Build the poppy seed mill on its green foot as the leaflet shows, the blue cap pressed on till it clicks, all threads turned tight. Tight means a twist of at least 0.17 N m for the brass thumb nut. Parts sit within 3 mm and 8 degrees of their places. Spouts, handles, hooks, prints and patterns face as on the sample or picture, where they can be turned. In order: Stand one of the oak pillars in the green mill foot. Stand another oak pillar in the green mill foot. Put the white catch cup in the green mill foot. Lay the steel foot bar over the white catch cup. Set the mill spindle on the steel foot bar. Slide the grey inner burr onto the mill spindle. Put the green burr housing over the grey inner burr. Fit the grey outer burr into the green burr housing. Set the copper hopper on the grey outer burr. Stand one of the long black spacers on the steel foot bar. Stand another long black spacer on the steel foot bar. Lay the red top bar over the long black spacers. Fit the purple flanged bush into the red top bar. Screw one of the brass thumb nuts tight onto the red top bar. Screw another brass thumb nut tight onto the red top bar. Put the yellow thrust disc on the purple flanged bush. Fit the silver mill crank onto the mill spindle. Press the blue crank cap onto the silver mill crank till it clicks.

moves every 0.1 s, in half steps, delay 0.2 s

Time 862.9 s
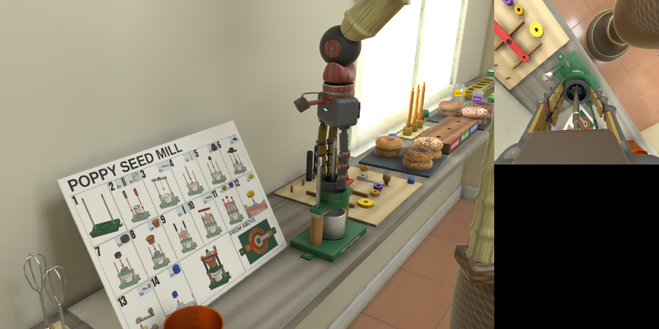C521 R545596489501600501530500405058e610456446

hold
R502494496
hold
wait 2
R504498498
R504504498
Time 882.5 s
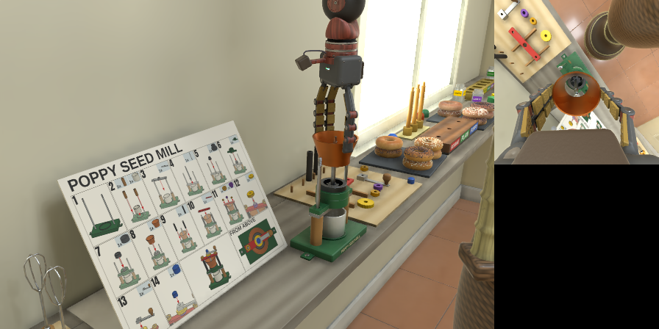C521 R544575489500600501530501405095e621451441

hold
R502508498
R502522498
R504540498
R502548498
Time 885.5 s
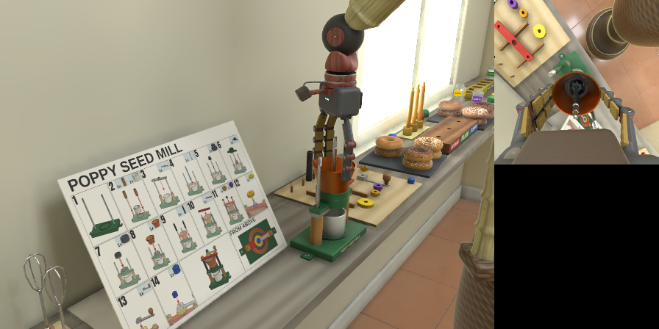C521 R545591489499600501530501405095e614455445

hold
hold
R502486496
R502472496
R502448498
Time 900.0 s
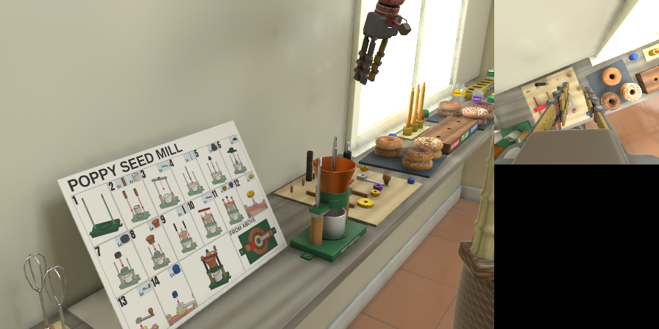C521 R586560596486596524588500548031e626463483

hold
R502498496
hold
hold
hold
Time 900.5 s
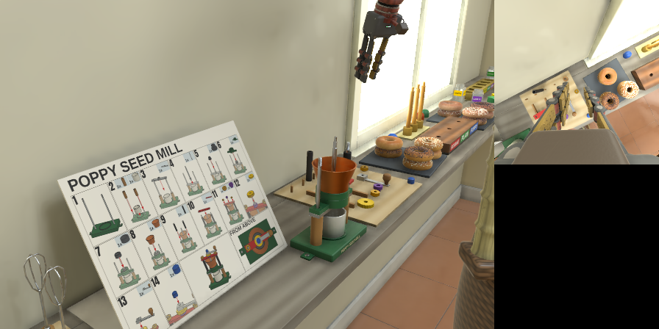C521 R587560598487596526589500545031e626464483

B497504500
B491511500
B484520500
B479527500
B474534500
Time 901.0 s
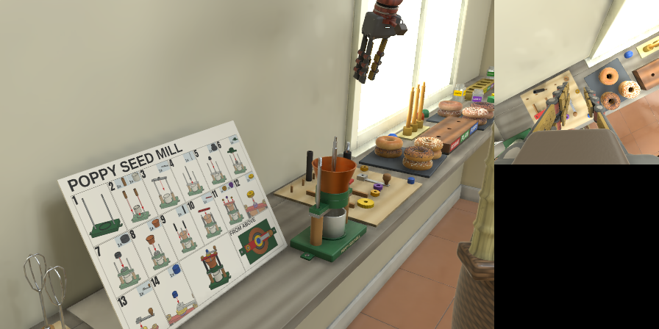C521 R583560595487596525589500545031e622463480

B470538500
B468541500
B468542500
B468541500
B470537500
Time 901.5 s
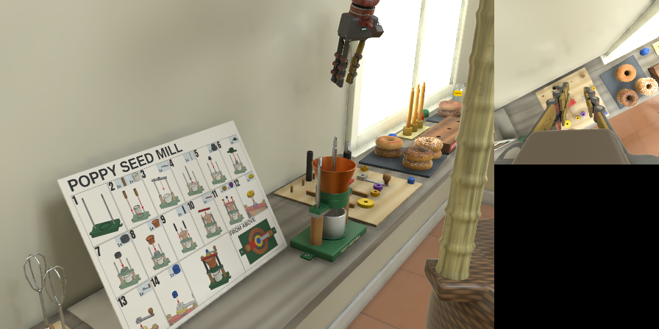C521 R561560579487596526589500545031e602464467

B474533500
B479527500
B485519500
B492510501
hold
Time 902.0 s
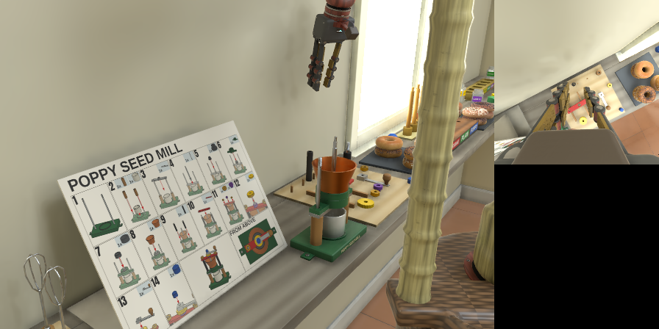C521 R546560569488596526589500545031e587464456

hold
hold
hold
hold
R500498496
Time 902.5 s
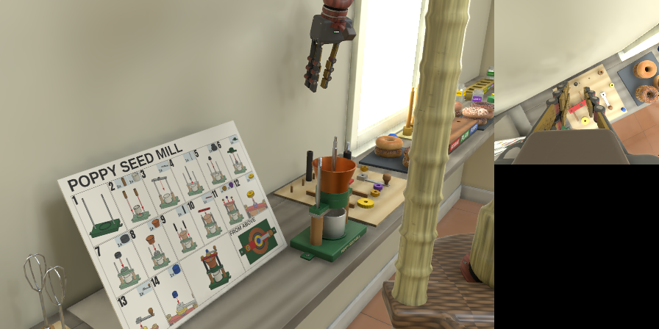C521 R546560569487596526589500545031e586464455

R504504498
R502520500
R498540502
R494568504
R492588504
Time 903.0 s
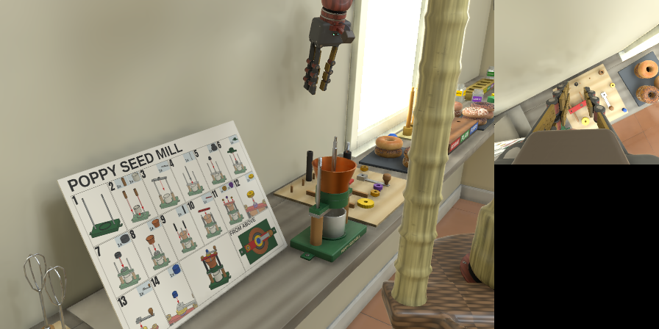C521 R545566570487596526589500545031e585465456

R492596504
R494592502
R498580500
R500570498
R500556498
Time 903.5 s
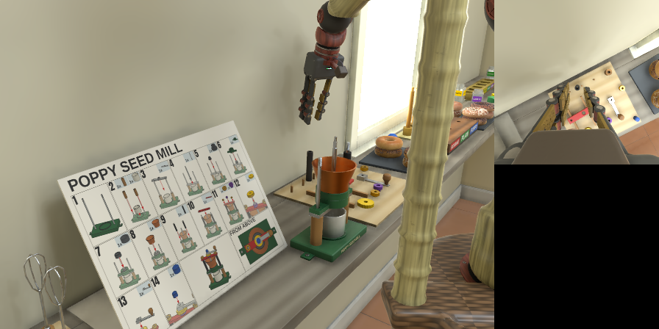C521 R543588571487596525589500545031e582473464

R500550498
R500542498
R502534498
R502518498
hold
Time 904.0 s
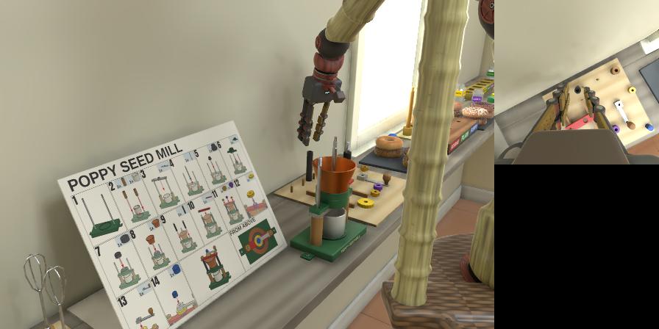C521 R543601571487596525589500545031e580478469

hold
hold
hold
R504510498500500498500
R504524498
R504536498
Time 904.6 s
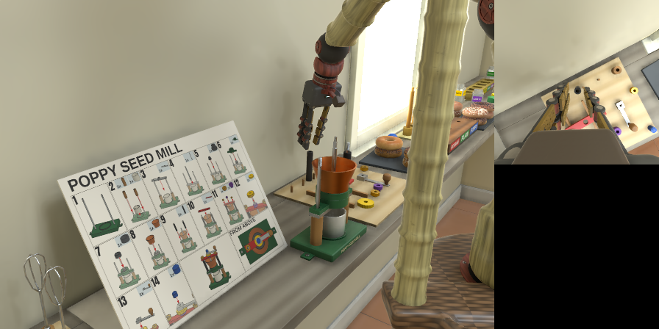C521 R543602572487596526589500545031e580479469

R502534500500500500479
R504522498
R502508496
R502500496
hold
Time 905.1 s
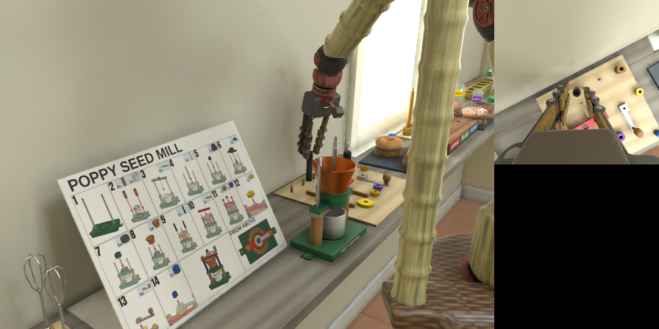C521 R544610572488596525589499545031e579482472

hold
R502496498
hold
hold
R502496498500500500494
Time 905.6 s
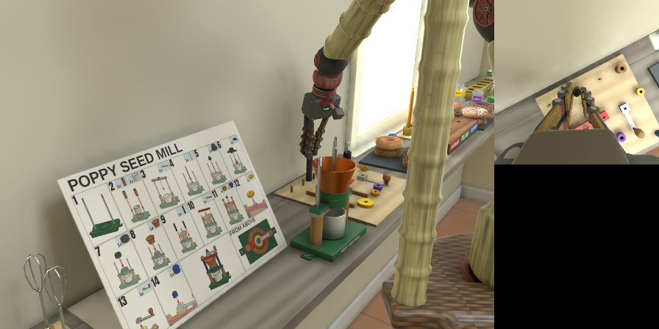C521 R544610572488596525589499545016e579483472

hold
hold
R502488496
R502478496
R500458492500502500500
R499444482500504500500
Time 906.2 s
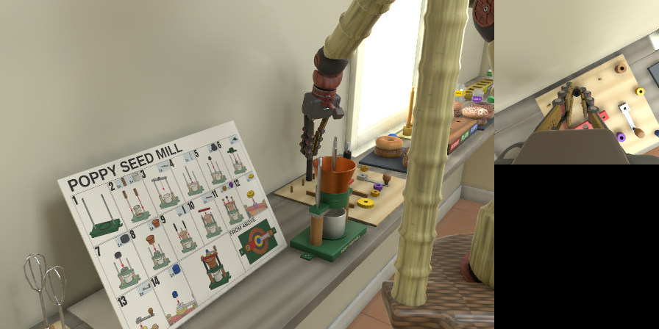C521 R544610572488596525589499545015e579482472

R498432460500512500500
R496428436500520500500
R495430416500526500500
R492436403500530500500
R492442397498532500500
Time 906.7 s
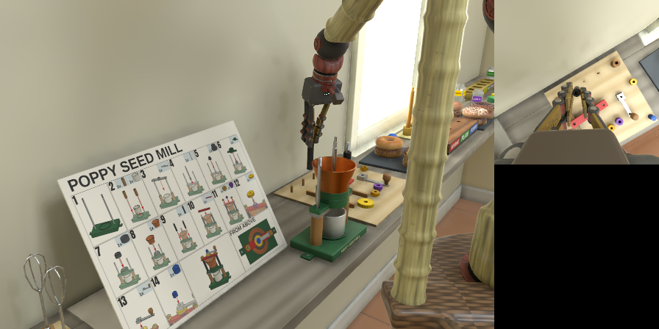C521 R543595563491596527593499536015e580470458

R492442397498532500500
R492442399498532500500
R494442399498532500500
R494442399498532500500
R492440397498532500500
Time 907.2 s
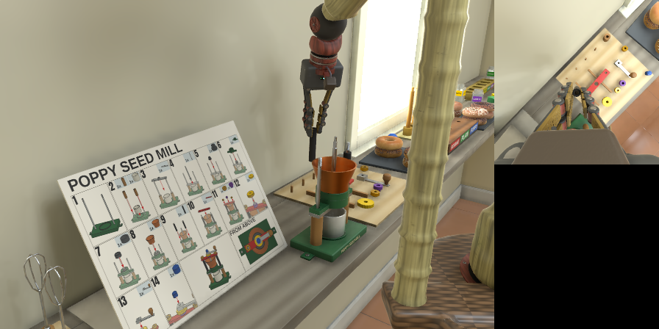C521 R540580535499596529600500506015e583458436

R492440397498532500500
R492440397498532500500
R492442399496532500500
R492442397496532500500
R492442397498532500500
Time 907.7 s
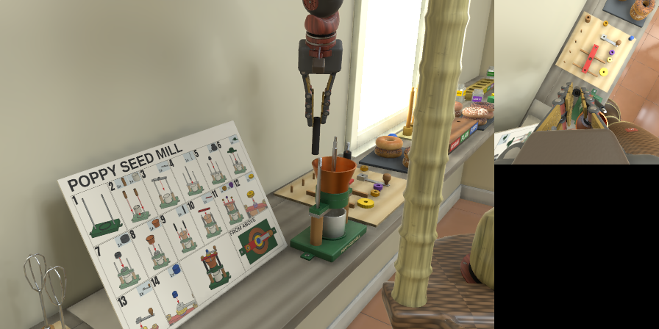C521 R538567512505596529598500481015e590451416

R492442397498532500500
R492442397498532500500
R492446403498532500500
R493464419496526500500
R496480440496520500500
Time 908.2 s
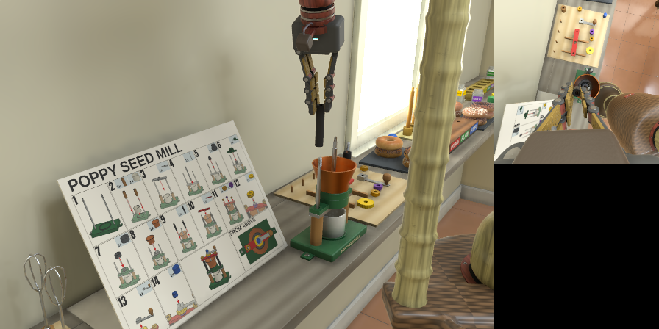C521 R536553487513596526589500455015e600448402

R498492466
hold
R502498496
hold
hold
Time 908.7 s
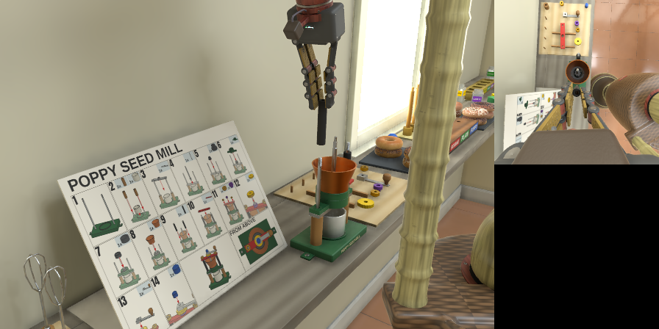C521 R535550476516596523584499445015e602448400

hold
hold
R500496496
hold
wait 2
R502504498
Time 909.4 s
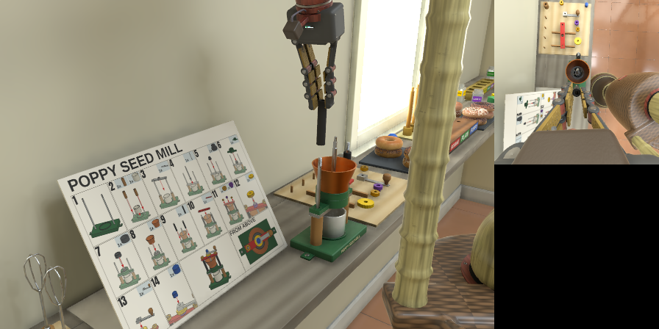C521 R534549476516596523584499445015e602448400

R504514498
R504524498
R504528498
R502524496
R502518496
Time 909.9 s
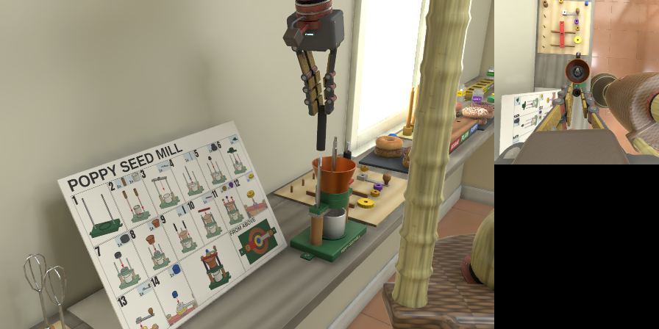C521 R535555476516596523584499445015e600448401

R502512496
R504508496
R502502498
R502498498
hold
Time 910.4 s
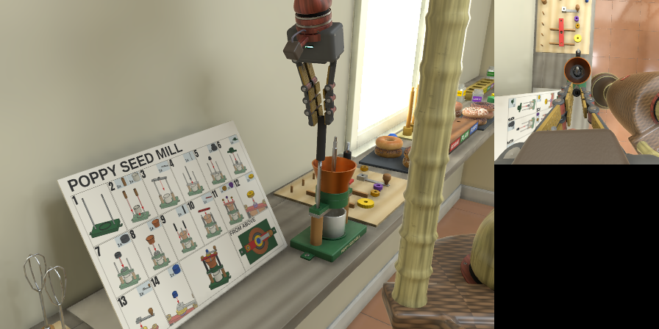C521 R535558476515596523584500445015e599449401

hold
R502510498
R502524498
R502550498
R502568498
R504582496502500502500
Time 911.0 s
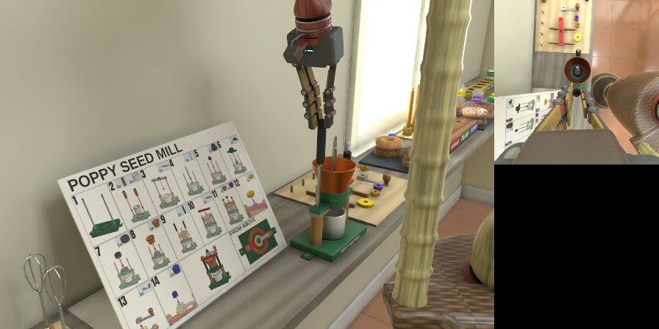C521 R535562476516596523584499445015e597449403

R504582496
R504570496
R502558496
R502540496
R502522498
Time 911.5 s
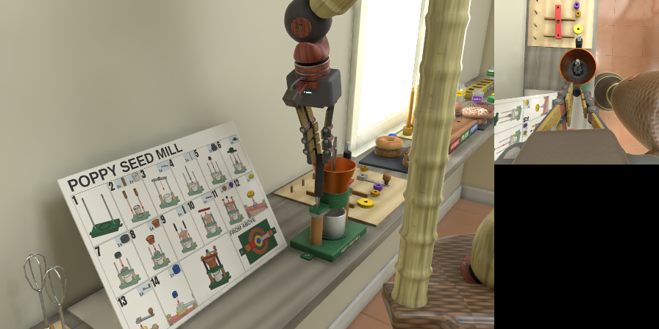C521 R535581477515596523584500445015e590452409

R502506498
hold
hold
R504502498498500500510
hold
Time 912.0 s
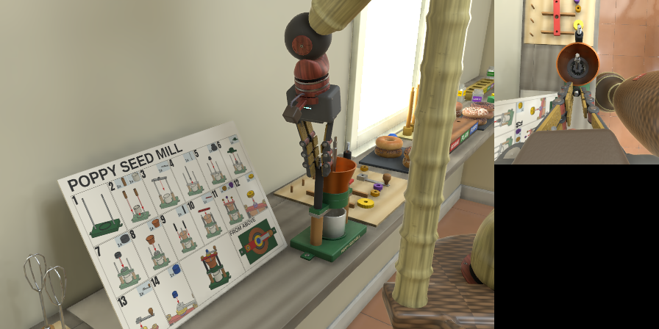C521 R535586476515596524584501445015e588453410

hold
hold
hold
hold
R502496498
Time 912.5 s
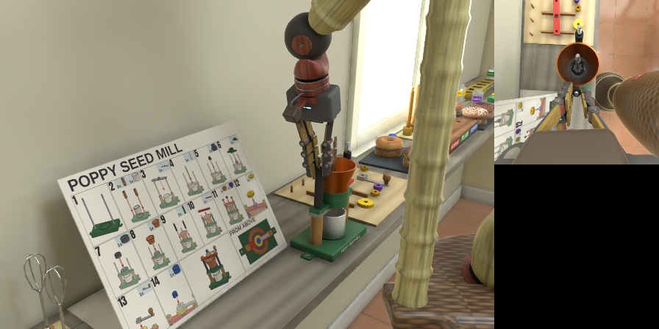C521 R535586476515596523584500445024e588453410

R502488498
R502476498
R500454498
R502436498
R502424500
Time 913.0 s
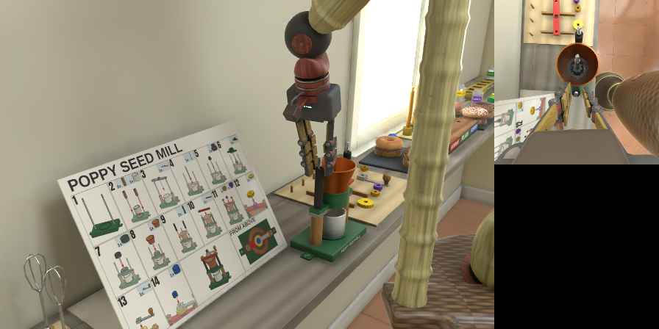C521 R535584476515596523584500445026e590452409

R504424504500500500514
R507428516498502502500
R514438533
R519460551496502504500
R524482562494500504500
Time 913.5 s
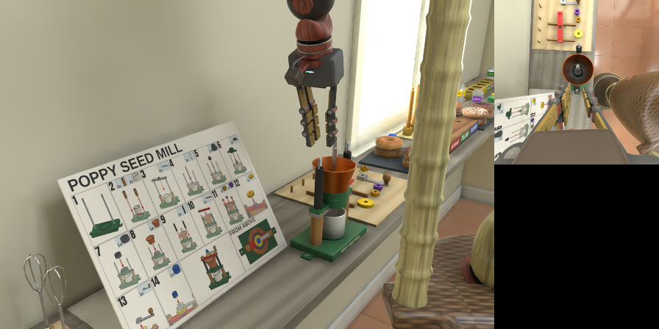C521 R536566479514597522583501445026e597449404

R526500568494500504500
R526512568494502504500
R526518566496502504500
R526518566496500504500
R526516566496500504500
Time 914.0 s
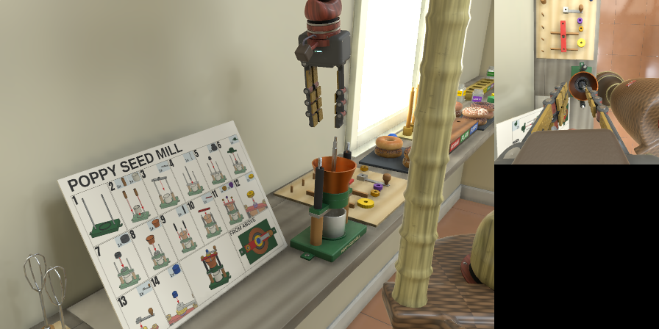C521 R541565495511598516583500444040e592450412

R526516568496502506500
R526518568496502506500
R526518566496500504500
R526518566496500504500
R526520566496502506500
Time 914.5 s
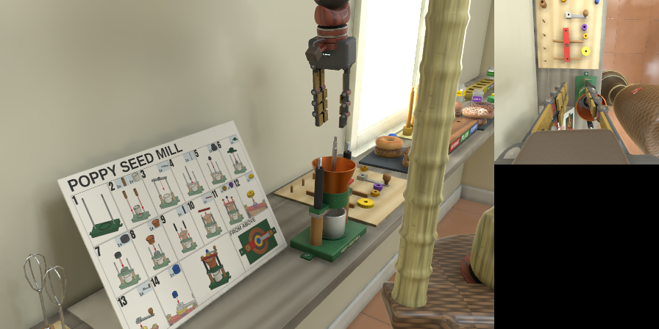C521 R547570513507599510582500443040e588453426

R526532566496502506500
R526546566496500504500
R526566568496500504500
R526582566496502504500
R526592564496502504500
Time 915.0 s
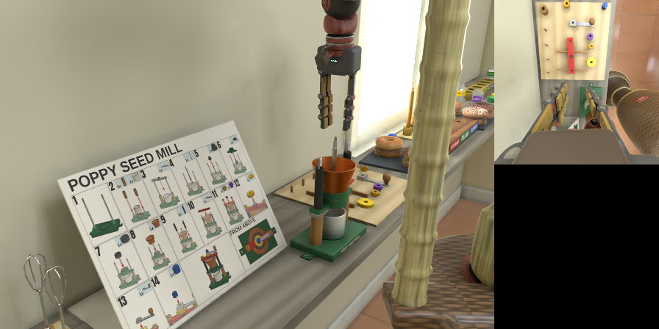C521 R554581533503600504582500443040e586461444

R523592557498500504500
R518586541498500504500
R511580523
R506576506
R502572500
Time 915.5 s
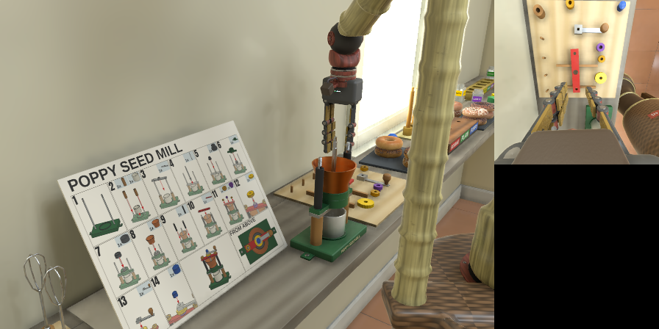C521 R559602546500600500581500442040e584474463

R500564496
R500550498
R502530496
hold
hold
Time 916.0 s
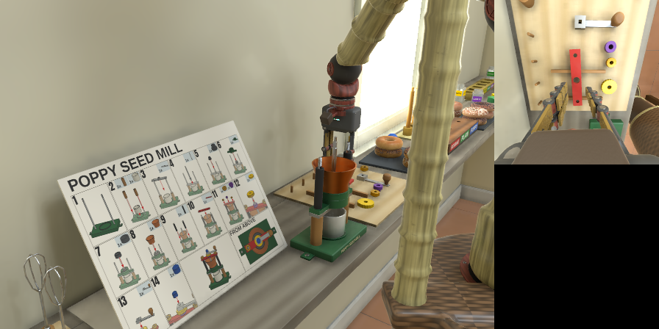C521 R559619546500600500581500442040e582481470

hold
hold
hold
hold
R500496500
hold
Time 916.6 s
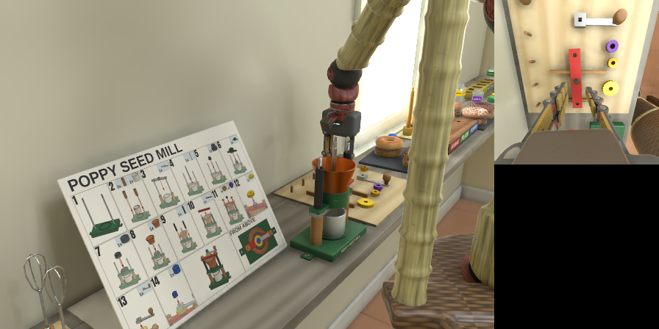C521 R559620546500600501581501442039e582481469

hold
hold
R502504498
R504512498
R504524500
R504532500
